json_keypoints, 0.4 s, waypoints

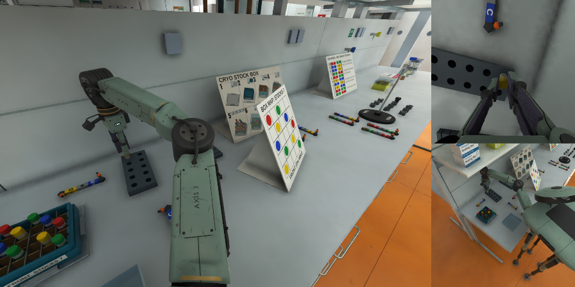R 844 104 67, 0 0 -100, 92 40 0, 17. Base. Camera 238 -32 453, 76 -30 -57, -36 -93 0
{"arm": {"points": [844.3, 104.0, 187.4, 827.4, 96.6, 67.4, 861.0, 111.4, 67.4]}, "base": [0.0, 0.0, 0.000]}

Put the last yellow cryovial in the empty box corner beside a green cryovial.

{"arm": {"points": [844.3, 104.0, 193.4, 829.9, 97.8, 73.4, 858.4, 110.3, 73.4]}, "base": [-0.1, 0.1, 0.000]}
